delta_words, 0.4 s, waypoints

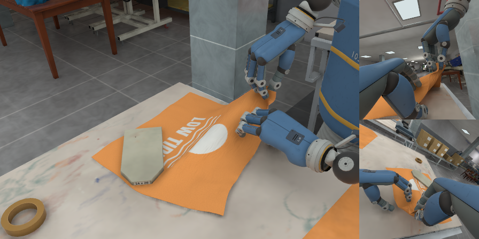R 263 582 971, 0 100 0, -97 0 -25, 0, tips 28 72 196, 37 93 200, 7 88 198, -22 84 193. L 227 680 874, -28 64 72, 71 64 -29, 65, tips 26 -29 198, 37 -120 199, 7 -120 199, -22 -121 194. Camera 737, -3 58 82, 100 6 0

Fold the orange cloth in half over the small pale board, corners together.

R right 0 tipaway 0t502524490i499482494m501495497r500500500 L left 37 away 36 tipaway 0 open 1t500500500m500500500r500500500
